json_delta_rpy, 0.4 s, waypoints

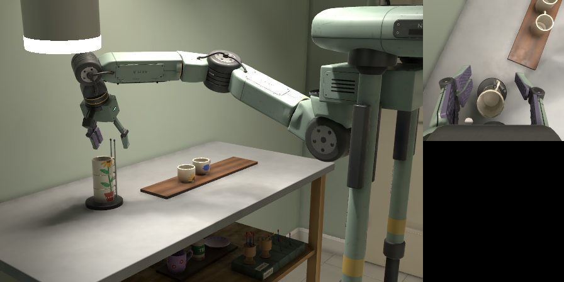R 801 208 169, 19 -44 -88, -92 -39 -1, 76. Base. Camera -264 1103 495, 60 -76 -23, -78 -62 0

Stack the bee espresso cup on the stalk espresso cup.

{"arm": {"position": {"x": -52.6, "y": -142.2, "z": -29.6}, "rotation": {"roll": 0.0, "pitch": 0.4, "yaw": 6.6}}, "base": {"forward": -0.1, "left": -0.1, "turn_left": 0.0}}
